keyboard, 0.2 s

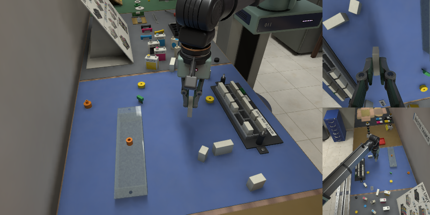R 67 374 446, -1 100 0, -99 -1 15, 11. Base. Camera 480, -2 66 75, 100 2 0

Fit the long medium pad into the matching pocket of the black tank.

> d55 w5 q6 x3
